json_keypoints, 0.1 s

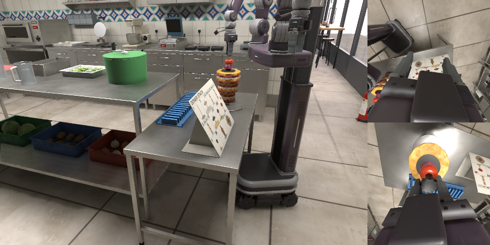R 270 -112 1069, -1 -1 -100, -5 100 -1, 40. L 126 478 1167, 2 10 -100, 71 70 8, 77. Base. Camera 651 1520 1328, -4 -91 -41, -100 5 -3
{"right": {"points": [271.2, -111.3, 1189.3, 271.7, -141.8, 1069.5, 268.5, -82.3, 1069.1]}, "left": {"points": [123.0, 466.4, 1286.2, 160.0, 512.1, 1170.8, 91.3, 443.8, 1162.7]}, "base": [0.0, 0.0, 0.000]}

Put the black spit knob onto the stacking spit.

{"right": {"points": [270.4, -111.1, 1181.9, 270.7, -136.8, 1062.1, 268.1, -86.8, 1061.8]}, "left": {"points": [122.8, 466.4, 1286.3, 159.8, 512.0, 1170.9, 91.1, 443.7, 1162.8]}}
